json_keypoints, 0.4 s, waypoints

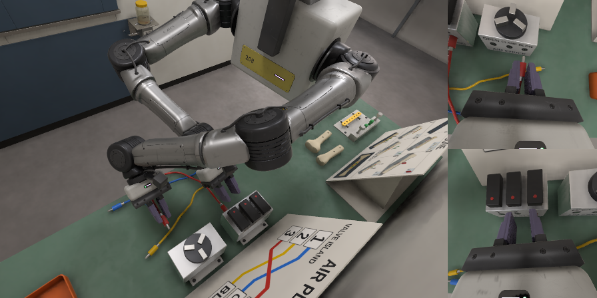R 435 179 93, 4 78 -63, 100 -5 1, 27. L 609 101 105, 13 78 -61, 99 -17 0, 13. Base. Camera 722 325 714, -50 -34 -80, -67 73 11
{"right": {"points": [430.1, 85.7, 168.0, 411.7, 180.1, 92.6, 458.4, 177.9, 92.9]}, "left": {"points": [592.5, 7.1, 177.1, 624.7, 98.6, 104.5, 592.5, 104.1, 104.5]}, "base": [0.0, 0.0, 0.000]}

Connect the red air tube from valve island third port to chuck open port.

{"right": {"points": [385.1, 94.0, 165.8, 322.6, 165.8, 87.7, 373.4, 188.5, 87.7]}, "left": {"points": [584.0, 9.6, 171.6, 609.9, 102.1, 98.9, 590.2, 105.5, 98.9]}}
